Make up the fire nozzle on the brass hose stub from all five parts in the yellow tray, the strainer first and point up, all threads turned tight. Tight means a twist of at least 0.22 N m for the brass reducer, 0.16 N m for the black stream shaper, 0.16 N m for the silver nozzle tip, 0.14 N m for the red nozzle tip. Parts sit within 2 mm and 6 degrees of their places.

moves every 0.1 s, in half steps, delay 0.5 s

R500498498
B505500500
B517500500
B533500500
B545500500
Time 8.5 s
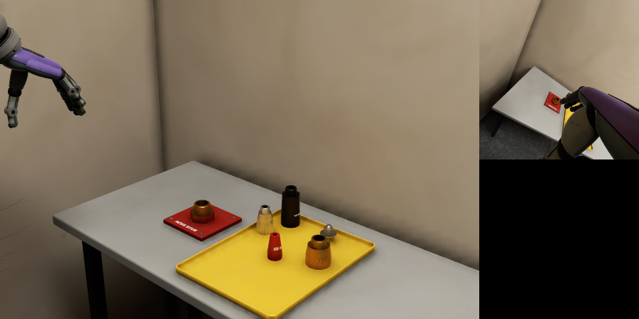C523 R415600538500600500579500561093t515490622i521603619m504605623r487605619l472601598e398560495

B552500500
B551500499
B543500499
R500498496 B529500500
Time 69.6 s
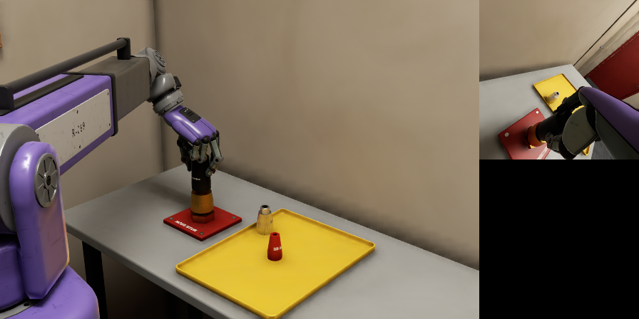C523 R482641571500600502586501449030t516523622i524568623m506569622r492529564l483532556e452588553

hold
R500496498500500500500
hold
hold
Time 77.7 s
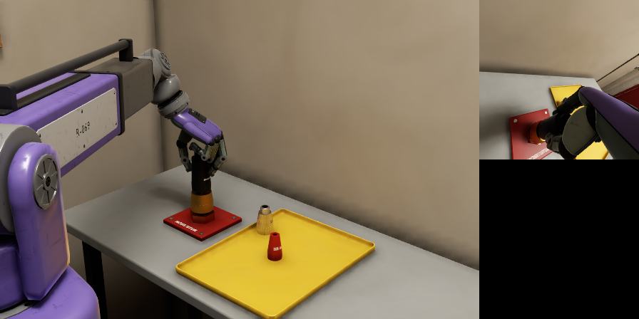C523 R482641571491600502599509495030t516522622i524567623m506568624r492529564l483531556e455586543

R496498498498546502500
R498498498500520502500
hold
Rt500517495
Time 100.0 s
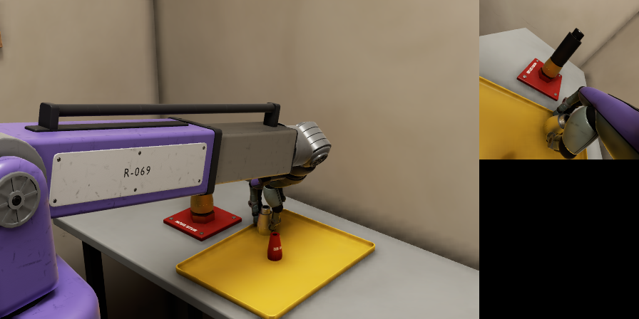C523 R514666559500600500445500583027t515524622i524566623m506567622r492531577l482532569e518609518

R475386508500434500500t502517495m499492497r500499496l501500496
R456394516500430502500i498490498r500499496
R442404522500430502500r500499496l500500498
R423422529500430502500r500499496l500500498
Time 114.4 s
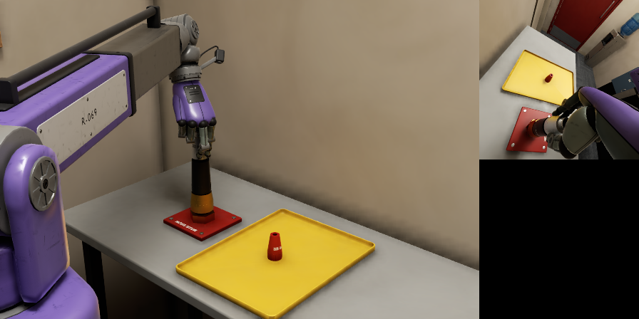C523 R482629570491597521539522411028t515524622i524566623m506567623r492528565l483531556e466574558

R502498504502374500500t500493500i500513499m500509499r500502505l500499505
R500498502502376500500t500495500i499511498m500509499r500501506l499500507
R500498502502376498500t500499500i500505499m500505500r500500506l500500508
R498498502502376498500i500498500m500501500r500500505l499502509
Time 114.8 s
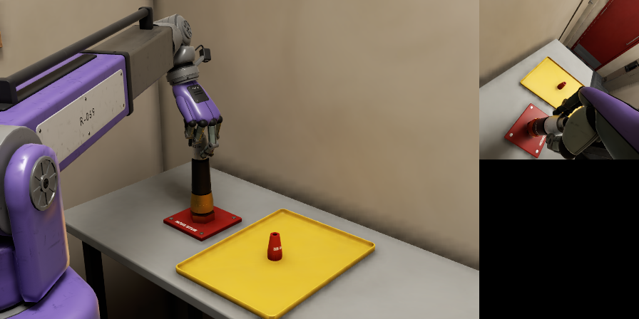C523 R482629571482597514574523437032t515522622i524569624m506569623r492528565l483531556e463574555

R496498502502376498500m500499500
R496498500502376500500r499501503l500501505
R496498500504378500500r499501502
R498496500504378502500r499501502l500501502
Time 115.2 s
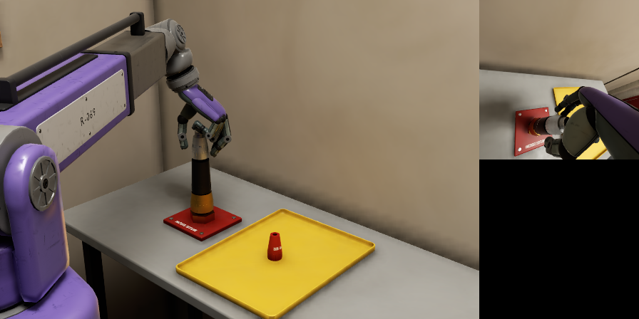C523 R482629571477597496596524515047t515516622i524580623m506578623r492529570l483530561e462574542

R496496498502378500500r500501502l500501502
R494498495502376500500r500501501
R494498495502376502500
R497498494500376502500
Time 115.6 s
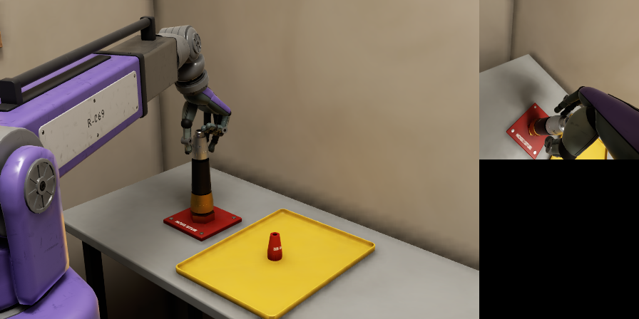C523 R481629571488597480551523583045t515517622i524577623m506578623r492530576l482531568e468574533

R499498494500376502500
R497498492500376502500
R499498492500376502500
R499498492500376502500
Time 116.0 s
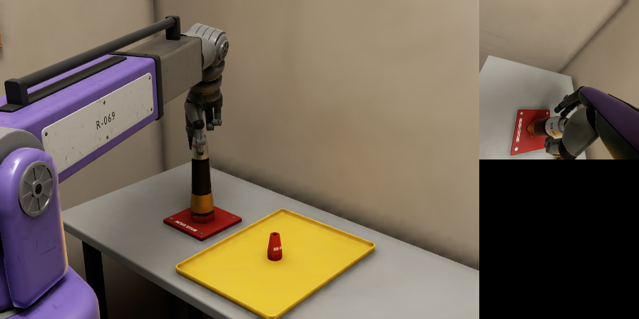C523 R481629571505597478481523596045t515517622i524577623m506578623r491531578l482532570e478574533

R501498492498376500500
R503496492498374500500
R503496492498378500500
R503498492498396500500
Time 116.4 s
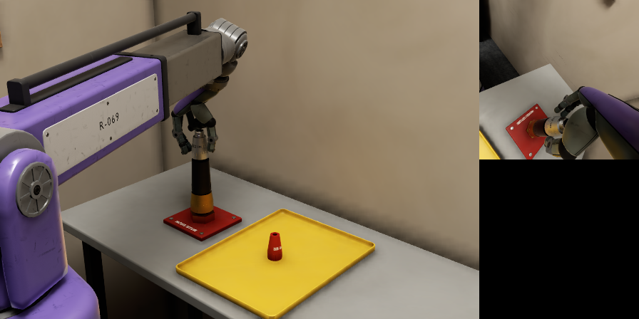C523 R480629571521597492411523539045t515518622i524577623m506578623r491531578l482532570e486574543

R503498494498418500500
R502498496498452500500
hold
hold
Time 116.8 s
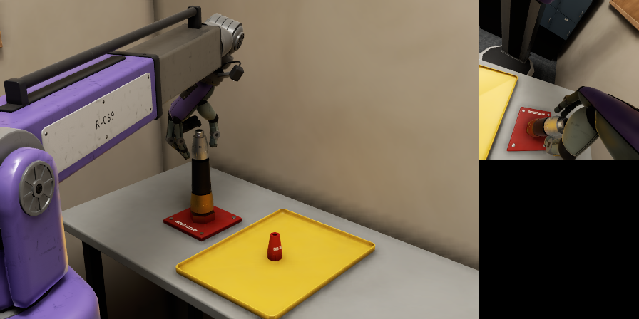C523 R481629570520597511413523457045t515518622i524577623m506578623r491531578l482532570e486574555

R500498496500500500500
hold
hold
Rt500503500i500496500m500497500
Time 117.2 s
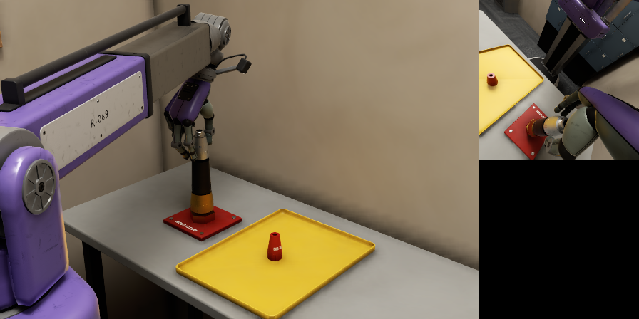C523 R481629570513597519443523421045t515518622i524577623m506578623r491531578l482532570e480574561

Rt500505500i500495500m500495500
Ri500495500
Rt500505500i500495500m501495500
Rt500505500i500495500m501496500
Rt500500499i500495500m500496500
Rt500499499i500495500m500495500
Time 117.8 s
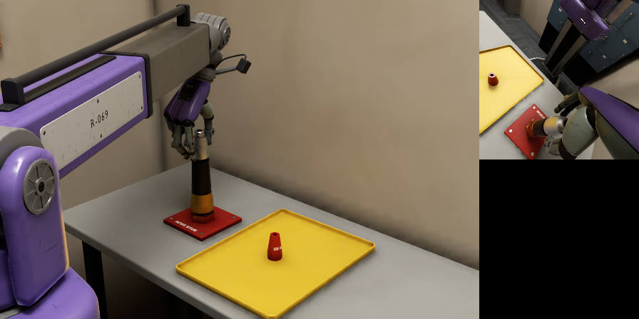C523 R481629570513597519443522421042t515519622i524575623m506576623r491531578l482532570e480574561

Ri500495500m500495500
Ri500497500m500495500
Rt500503500m500499500
Rt501511498i499495499m500497498r500499497l501500498
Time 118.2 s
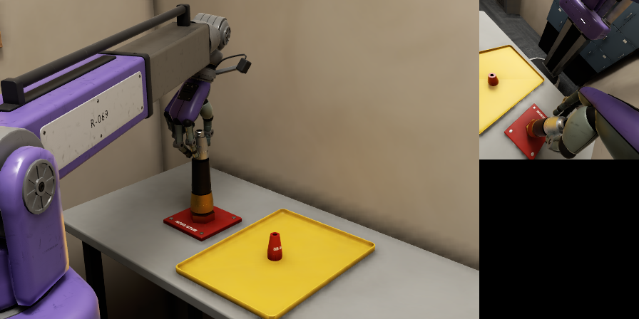C523 R481629570513597519443522421032t515522623i524569623m507570623r491531578l482532570e480574561

Rt501518496i498491498m499493497r500499496l502499496
R500498500500516500500t501519495i498490498m499491497r500499496
R498498500500542500500t501519495i498488497m499490497r500499496l502499496
R498498502500574500500r500499496l502499496
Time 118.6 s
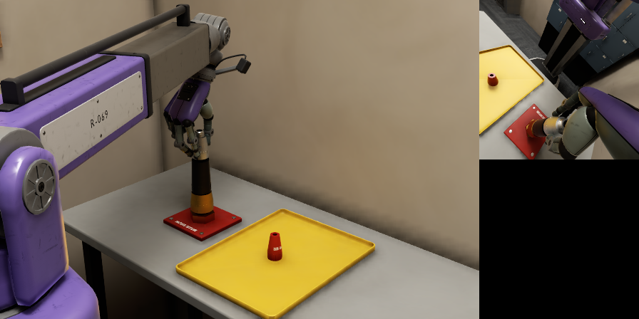C523 R481629570513597518443522421030t515521622i524566623m506567623r491531578l482532570e480574561

R496498502500602500500r500499496
R498498504502618500500r500499496l501499496
R498498504502622500500
R500498504502624500500t503519495r500499496l500500497
R502498504502624500500r500499496l500500498
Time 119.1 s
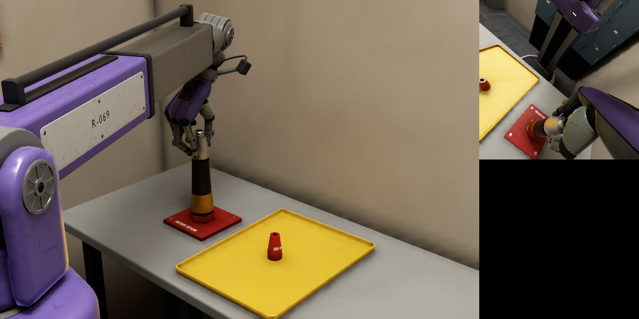C523 R481629570516597515429522433026t514524622i524565623m506566623r492530574l483531565e481574560

R504498502502624500500
R504498500502622500500r500500496l500501498
R504498500502624500500
R506498499502622500500
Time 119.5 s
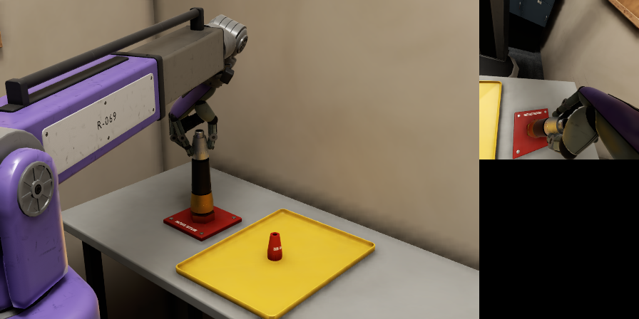C523 R480629571523597499403523504026t514523622i524564623m505565623r492529570l484530561e487574552

R506498497500622498500r500500497
R504498496500622498500
R505498494500624498500
R505498492500622498500
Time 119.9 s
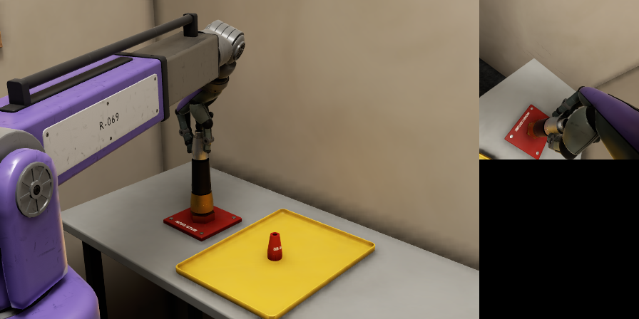C523 R481629571513597482440523577026t513524622i524564623m505566623r492528567l483530558e485574539

R503498492500622498500t505518494r500501498
R503498492498622498500
R501498490498624498500
R499498490498624500500
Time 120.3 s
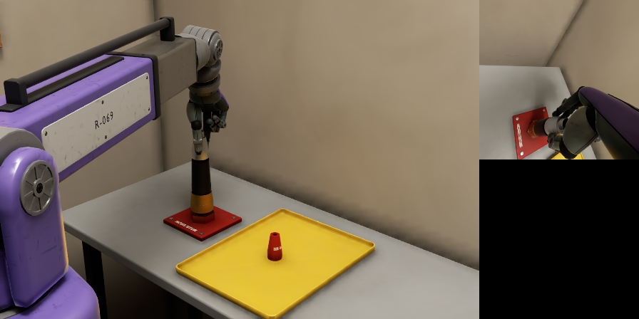C523 R481629572494597478519523595026t513524622i524565623m505566623r492528565l483531557e476574532

R499498490498622500500
R497498492496622500500
R495498491496622500500
R495498491498624502500t502517495i498486497l501500500
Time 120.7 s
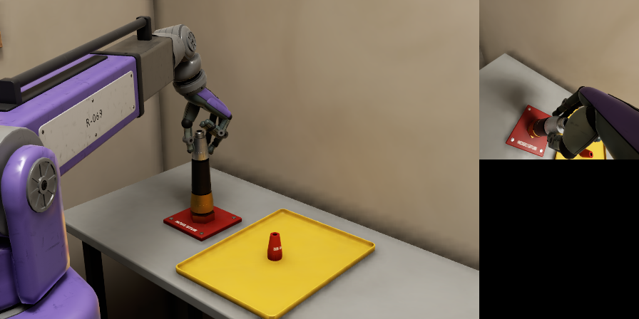C523 R482630571479597490585523548026t515525622i524566623m505566623r492529564l483531557e466574534

R495498493498614502500
R494498495498594502500
R494498495498564502500
R496498498498532502500
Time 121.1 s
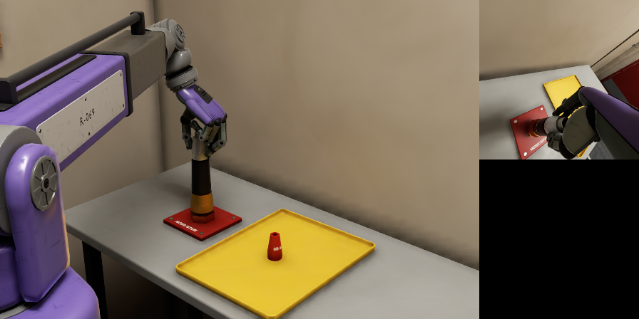C523 R482630571479597509592523467026t515525622i524566623m505566623r492529564l483531557e461574545

hold
hold
R500498498500500500500
hold
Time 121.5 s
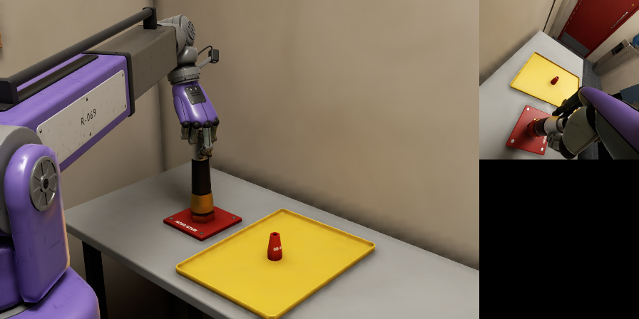C523 R482630570490597521546523414026t515524622i524566623m505566623r492529564l483531556e465574556

hold
hold
R500498498
hold
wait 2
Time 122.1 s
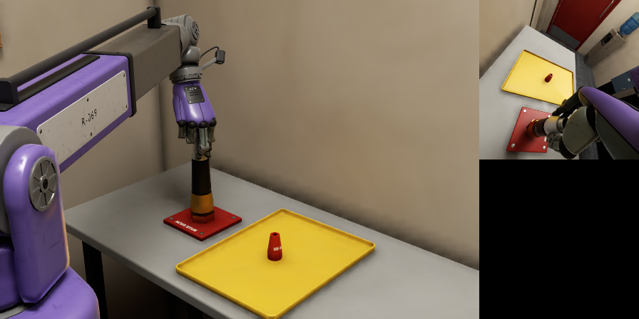C523 R482630570492598520538522410026t515524622i524565623m505566623r492529564l483531556e467574559

Rt501517495i498488497m500491497
R498498498502498500500t501508498i499494499m500496499r500500499
R498498498502492500500t501500500i500501500m500501500r500501500
R500496500502470502500t500499500r499500500
R502498500500442502500m500501500r499500500
R502498502500412500500t499499500i499500500r500500499
R502498502502390498500t499498500i500501500m500501500r500500499
R502498504502380498500t500495500i500504500m500506500r500500501l500500502
R502498504502378498500t500493500i500510499m500511499r499501507l500500506
R500498504502378500500t500495500i499511498m501511499r499500506l500499507
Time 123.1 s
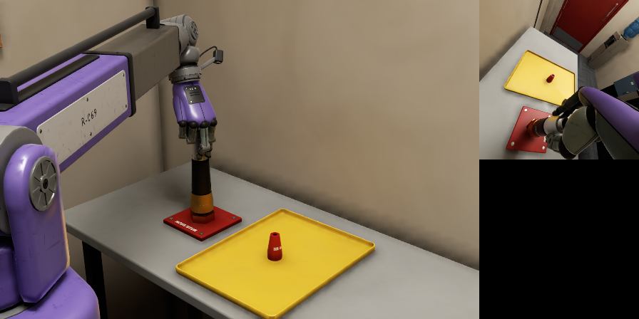C523 R482630570489597520546523414029t516523622i524567624m505567623r493529564l483531556e466574557

R500498502502376500500t500499500i500506499m501505500l499501507
R498498502502376500500i500501500m501500500r500500505l500500504
R498498502502376500500t500502500i500498501m500498500r500500505
R496498500504378500500r500501503l500501502
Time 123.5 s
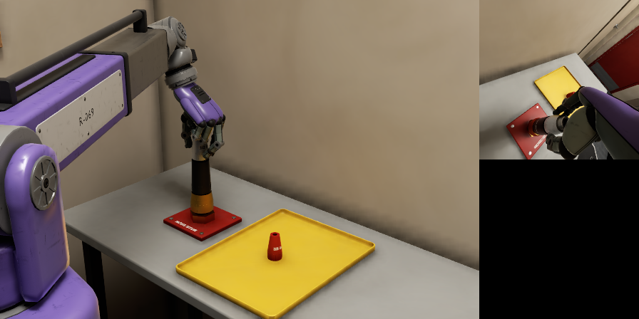C523 R482630571478597508590523464034t515521622i524570624m505570623r492529564l483531556e461574548

R496496500504378500500m500499500r499502504l500502506
R496496500504378500500i500499500
R496498498502378500500r500501502l500501502
R494498495502376502500l500500502
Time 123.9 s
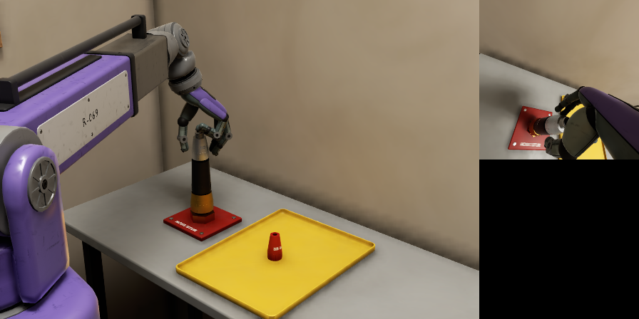C523 R481630571479597488586524545047t515517622i524579623m506579623r492529572l482531564e464574536

R496498496500376502500
R496498496500378502500
R497498494500378502500
R497498492500378504500
